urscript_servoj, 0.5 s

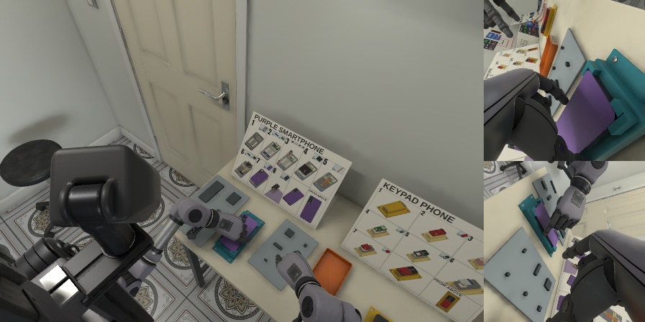R joints 15 25 116 -120 83 106, 482 -162 142, 57 3 -82, 8 99 8, 72, tips 15 -13 123, 26 105 125, 5 44 74, -11 40 66, -27 38 59. L joints 9 2 105 -140 77 89, 509 77 37, 57 0 -82, -10 99 -8, 51, tips 15 -1 124, 24 -90 126, 5 -44 71, -11 -40 63, -27 -38 57. Torso joints 379. Base. Camera 131 -240 1021, 50 41 -76, 64 -77 1
servoj([0.2619, 0.4293, 2.0267, -2.0951, 1.4449, 1.8489]) # right
rq_move(64) # right
set_thumb([0.015, -0.013, 0.123]) # right
set_index([0.026, 0.105, 0.125]) # right
set_middle([0.005, 0.044, 0.074]) # right
set_ring([-0.011, 0.040, 0.066]) # right
set_little([-0.027, 0.038, 0.059]) # right
servoj([0.1486, 0.0336, 1.8393, -2.4463, 1.3386, 1.5614]) # left
rq_move(119) # left
set_thumb([0.015, -0.001, 0.124]) # left
set_index([0.024, -0.090, 0.126]) # left
set_middle([0.005, -0.044, 0.071]) # left
set_ring([-0.011, -0.040, 0.063]) # left
set_little([-0.027, -0.038, 0.057]) # left
set_torso([0.379])
set_base([0.000, 0.000, 0.0000])

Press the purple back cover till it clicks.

rq_move(65) # right
set_thumb([0.016, -0.012, 0.122]) # right
set_index([0.026, 0.104, 0.125]) # right
set_ring([-0.012, 0.040, 0.065]) # right
set_little([-0.027, 0.038, 0.060]) # right
servoj([0.1579, 0.0345, 1.8530, -2.4487, 1.3561, 1.5763]) # left
rq_move(114) # left
set_thumb([0.015, 0.000, 0.124]) # left
set_index([0.024, -0.093, 0.126]) # left
set_middle([0.005, -0.044, 0.074]) # left
set_ring([-0.011, -0.040, 0.065]) # left
set_little([-0.027, -0.038, 0.058]) # left
